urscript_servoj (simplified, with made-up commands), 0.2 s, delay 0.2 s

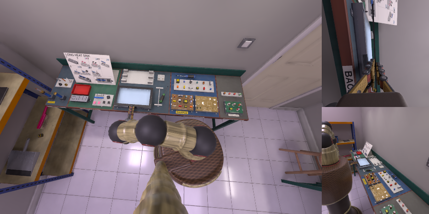R joints -66 66 58 51 -94 89 85, 473 323 38, 94 -34 -1, 0 0 100, 3. Torso joints 419. Base. Camera 30 186 1049, 35 -10 -93, -27 -96 1
servoj([-1.1586, 1.1450, 1.0057, 0.8936, -1.6355, 1.5600, 1.4821])
rq_move(250)
set_torso([0.419])
set_base([0.000, 0.000, 0.0000])

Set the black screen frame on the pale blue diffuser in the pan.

servoj([-1.1649, 1.1274, 1.1652, 0.6914, -1.6365, 1.5809, 1.4226])
rq_move(255)
set_torso([0.416])
set_base([0.000, 0.000, 0.0001])
